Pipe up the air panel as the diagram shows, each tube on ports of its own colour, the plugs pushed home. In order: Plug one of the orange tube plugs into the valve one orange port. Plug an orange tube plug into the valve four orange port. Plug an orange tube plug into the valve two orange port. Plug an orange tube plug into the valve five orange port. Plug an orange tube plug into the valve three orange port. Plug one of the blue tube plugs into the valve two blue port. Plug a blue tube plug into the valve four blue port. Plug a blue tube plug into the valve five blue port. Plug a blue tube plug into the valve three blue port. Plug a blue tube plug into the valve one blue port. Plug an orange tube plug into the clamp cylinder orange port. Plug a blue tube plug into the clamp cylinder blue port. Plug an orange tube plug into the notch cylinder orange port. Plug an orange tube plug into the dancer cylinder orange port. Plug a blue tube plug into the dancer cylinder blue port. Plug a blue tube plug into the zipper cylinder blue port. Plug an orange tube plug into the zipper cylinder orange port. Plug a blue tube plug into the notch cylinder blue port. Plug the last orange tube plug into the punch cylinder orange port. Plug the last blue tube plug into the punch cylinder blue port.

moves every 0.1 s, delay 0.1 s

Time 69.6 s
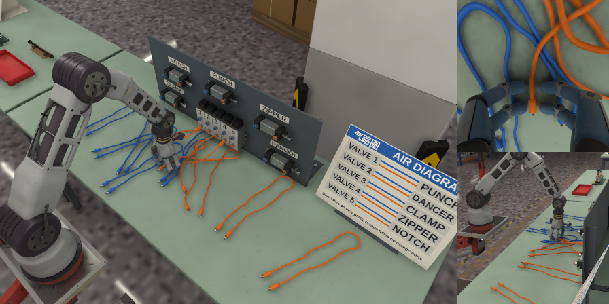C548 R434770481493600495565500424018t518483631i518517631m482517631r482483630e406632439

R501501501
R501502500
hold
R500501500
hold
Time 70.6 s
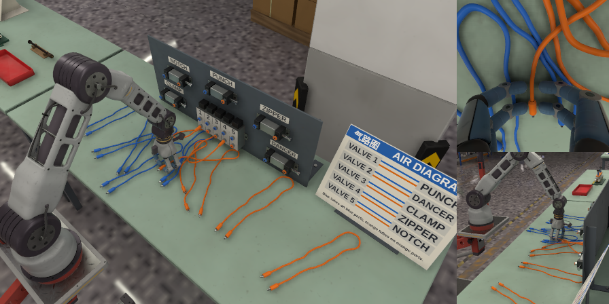C548 R435771481493600495565500424015t518485631i518516631m482515631r482485630e406632439

R500501500500499500500t500501499i500497499m500497499r500503499
Rt500504497i500492496m500492496r500508496
Rt500507495i500488493m500487492r500513492
Rt500507496i500489494
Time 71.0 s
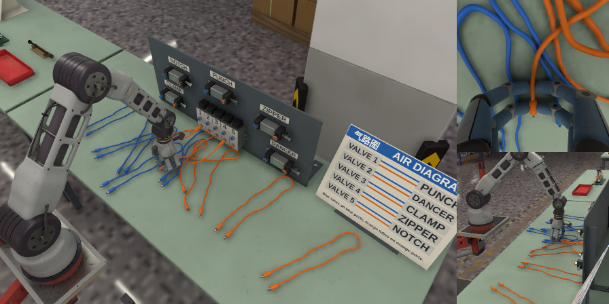C548 R435771481494600495566500424004t518490629i518510629m482511630r482488630e406632439

Rt500507497i500489494m500485492r500515492
Rt500507497
R500500500i500489494
R500498500t500507496m500485491
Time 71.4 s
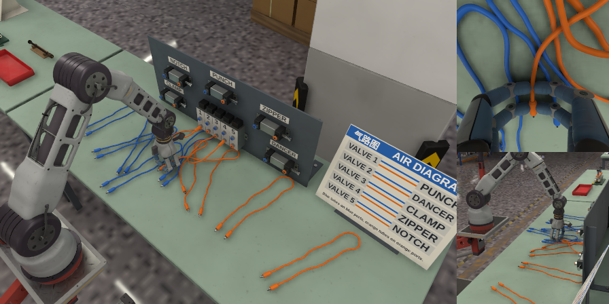C548 R435771481494600495566500425002t518491629i518509629m482511631r482488630e406632439

R500492500i500488493m500484491r500516491
R500481500
R500477500
R500481500
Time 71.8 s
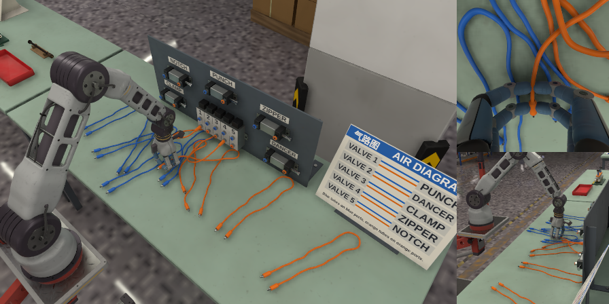C548 R435767481493600495566500425001t518491629i518509629m482511631r482488631e405630437

R500489500
R500494500
hold
hold
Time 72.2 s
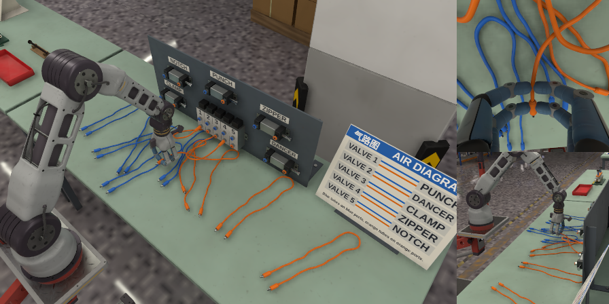C548 R435761481494600495566500425001t518491629i518509629m482511631r482488631e403627434

hold
R500500500500498500500t500509495i500485491m500482488r500519489
R500498501500495500500t500513492i500480487m500477483r500524484
R501495501500485500500i500479486m500476483r500525483
R503491501500474500500t500513491i500479485m500475482r500525482
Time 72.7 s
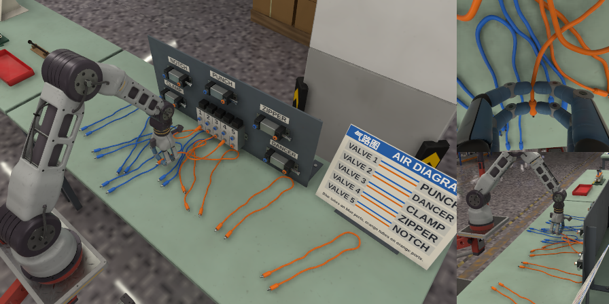C548 R435761481494600494568500427001t518492629i518509629m482511631r482488631e403626434

R504487502499462500500t500513491
R504484503499453500500
R505484503499449501500
R506485503499448501500
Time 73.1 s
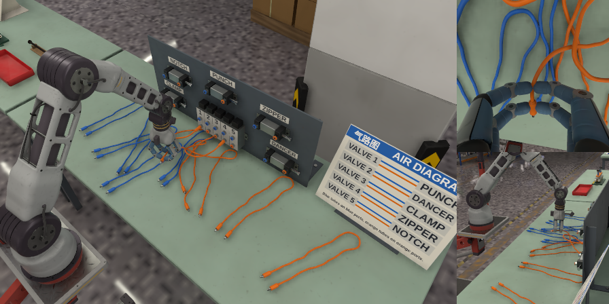C548 R436755482498600491596500473000t518492629i518508629m482511631r482488631e401625434

R507488504499448500500
R509490504499447499500
R511493505499447499500
R512495506500447500500
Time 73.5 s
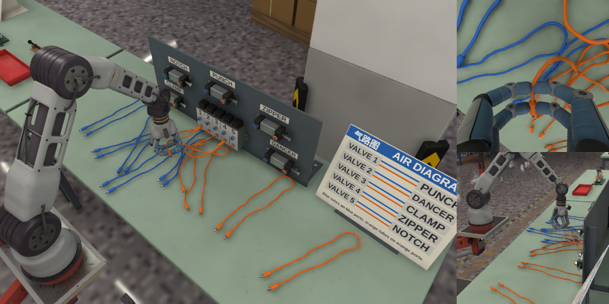C548 R441749483507599490581500558000t518492629i518508629m482511631r482488631e398622432

R513497506500448500500
R514497505500448499500
R514498505500447498500
R514499507500448498500
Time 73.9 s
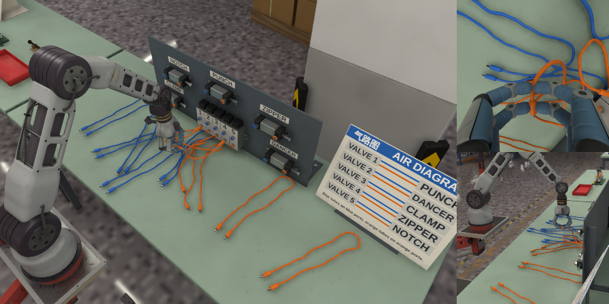C548 R446748486512599497526500597000t518492629i518509629m482511631r482488631e399622431

R516503510501451499500
R519509513501454499500
R522516518501461499500
R523520523500469499500
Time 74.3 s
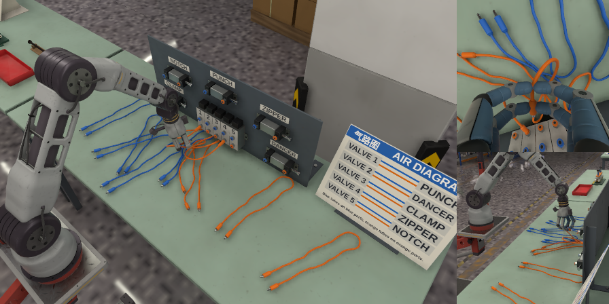C548 R454750491513599508447500585000t518492629i518509629m482511631r482488631e405626432

R522519523500480500500
R519515521501488500500
R514509516
R509505511500498499500
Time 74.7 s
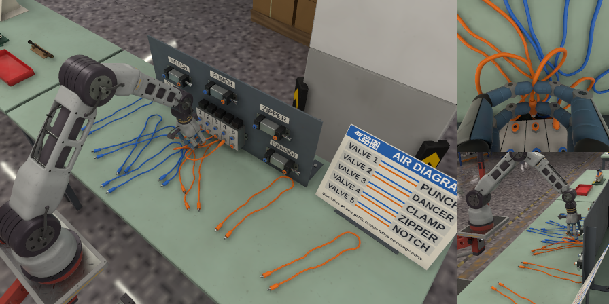C548 R462757500510599511427500568000t518492629i518509629m482511631r482488631e411634437

R505502506
hold
hold
R500500500
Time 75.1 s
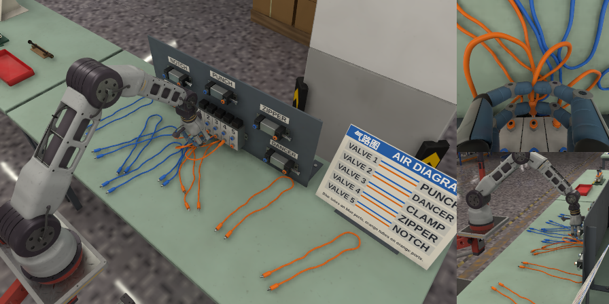C548 R465759503511599511425501567000t518492629i518509629m482511631r482488631e412637440

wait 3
R501500501500500501500
R503500503499499502500
R506499506498499502500
R507499508497499502500
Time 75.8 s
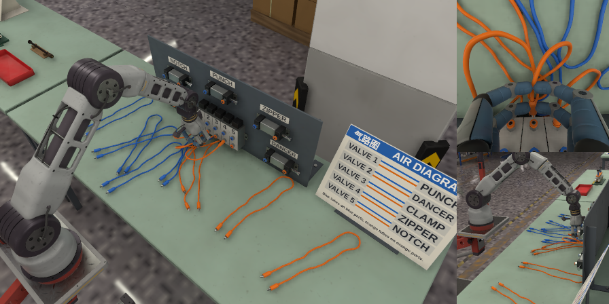C548 R466759503509599510425500566000t518492629i518509629m482511631r482488631e413637440

R507499508
R506500508
R505500507
R505501506
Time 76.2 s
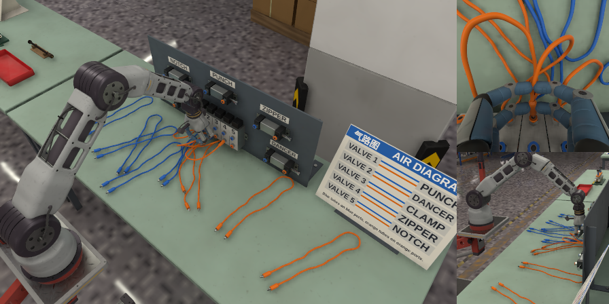C548 R469758507507599508424501565000t518492629i518509629m482511631r482488631e415641442

R506500507
R506500508
R506499508
R505499507t500513491
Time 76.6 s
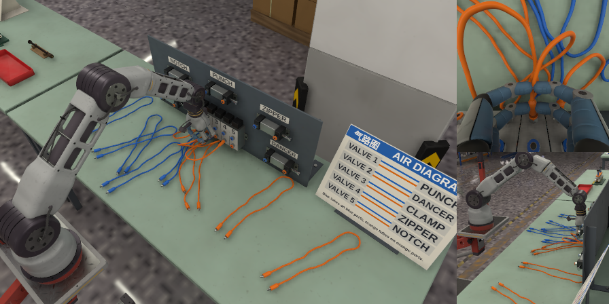C548 R470759508507599507424501565000t518492629i518509629m482510631r482488631e416644443

hold
hold
R501499502r500526482
R499499499
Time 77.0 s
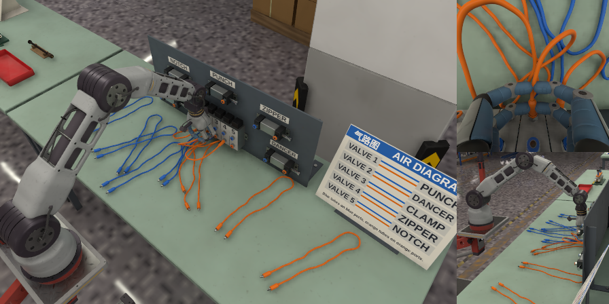C548 R470759509507599507424501565000t518493629i518509629m482510631r482488631e416644443

R498499498i500478485
R498499498
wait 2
Rt500512492i500480487m500478484r500524484
R499500499t500504496i500490493m500488491r500514491
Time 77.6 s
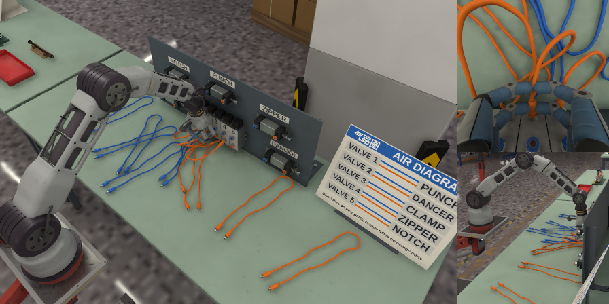C548 R470758508507599508424501565000t518492629i518509630m482510631r482488631e416643443

Rt500496501i500502500m500500498r500501498
R499499499t500493501i500507501m500505499r500497499
Rt500492502i500508501m500505500r500496500
R498498499m500505500r500496500
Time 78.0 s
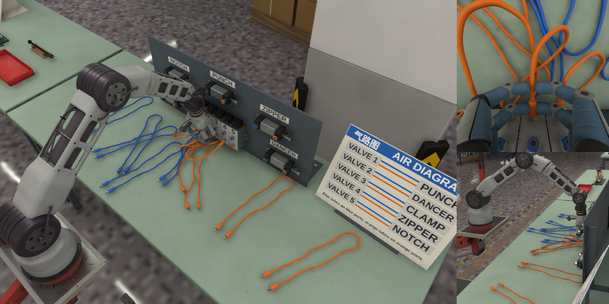C548 R470758508507599508424501565008t518488630i518512630m482513630r482487630e416643443

R497494497500502500500t500498501i500502500r500498500
R495490494500504501500
R489485487500511501500t500501500m500500501
R483481479500519500500m500499500r500501500
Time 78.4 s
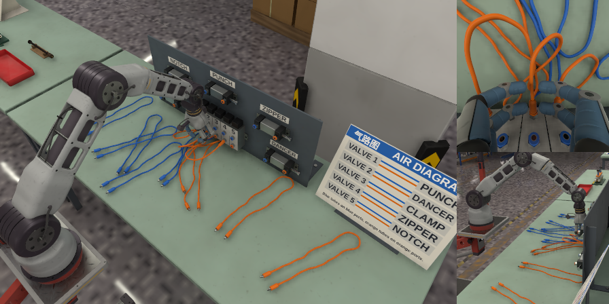C548 R468755506507599507428500569016t518484631i518516631m482517630r482484631e414640442

R481479470499527500500
R485481462499534500500m500499500
R498485455499541500500
R511489449500547501500
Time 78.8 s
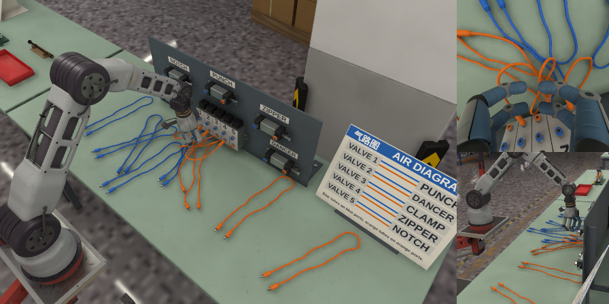C548 R462746489510599503473500596015t518484631i518516631m482516631r482485631e407626430

R521493444500550501500
R526495441499552501500
R529496440499553501500
R530495440499553500500
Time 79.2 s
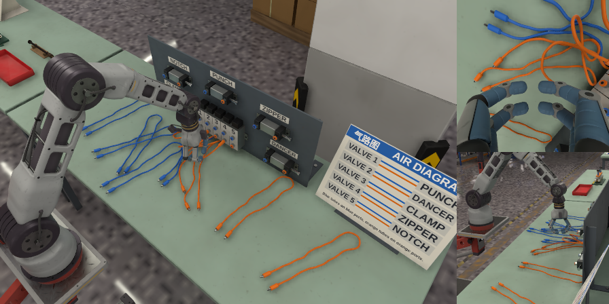C548 R472743463508600496549500587015t518484631i518516631m482515631r482485631e411621419

R529495441499553500500
R530496441500553500500
R530496440500553500500
R530496440499553500500
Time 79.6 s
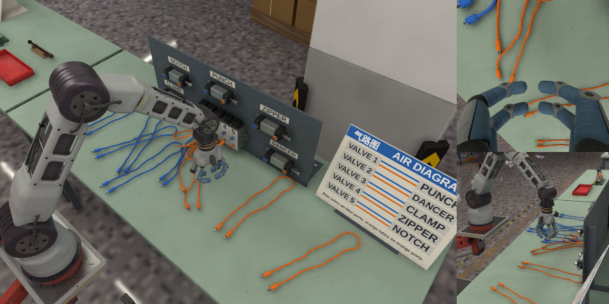C548 R483741440503600492594500534015t518484631i518516631m482515631r482485631e416620410

R529496441499552500500
R528496444500550500500
R524496452500543500500
R519497462499533500500
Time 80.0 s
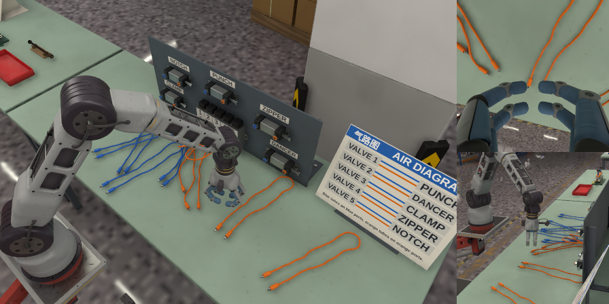C548 R495740414496600493591500459015t518484631i518516631m482515631r482485631e423622398

R511498477499520500500
R505500490499509499500
R501500497499503499500
hold
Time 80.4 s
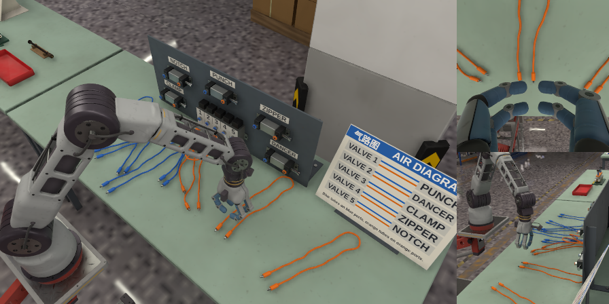C548 R499739406495600493577500436015t518484631i518516631m482515631r482485631e427623392

R500500500500500500500
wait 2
R500503500
R500509500
R501524499
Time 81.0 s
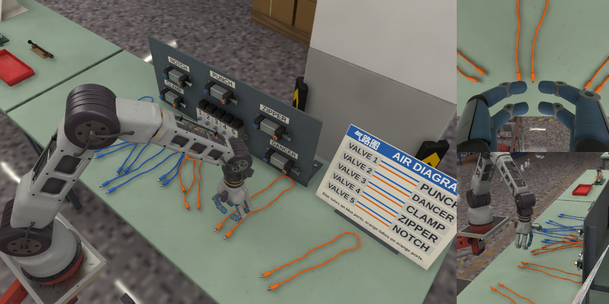C548 R499740406495600493577500436015t518484631i518516631m482515631r482485631e427623392

R501539499
R501548499
R501548499
R501541499
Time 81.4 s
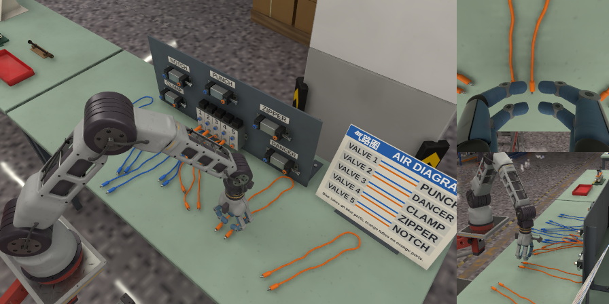C548 R500757405495600493577500436015t518484631i518516630m482515631r482485631e434630394

R500532500
R499521500
R500513500
R500507500
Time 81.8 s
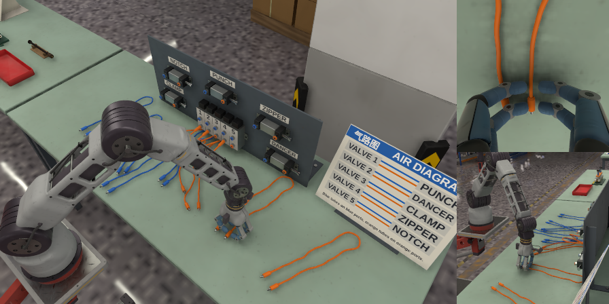C548 R500770405495600493577500437015t518484631i518516630m482515631r482485631e441637395

hold
R500501500
hold
hold
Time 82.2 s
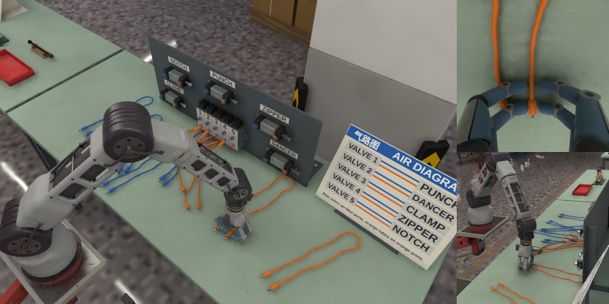C548 R500771405495600493577500437015t518485630i518516630m482515631r482485631e441638395

Rt500503500i500497500m500496500r500503500
Rt500504500i500495500m500495500r500504500
Rt500504500r500504500
Rt500502499i500496498m500495497r500505497
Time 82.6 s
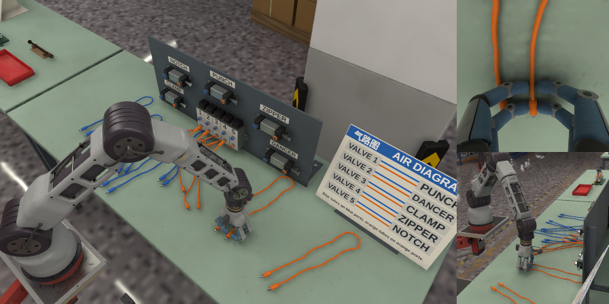C548 R500771405495600493577500437007t518488630i518512630m482512631r482487631e441638395

Rt500504497i500492495m500491494r500510494
Rt500507496i500488493m500486492r500514492
Rt500507496i500489494m500485492r500515492
hold
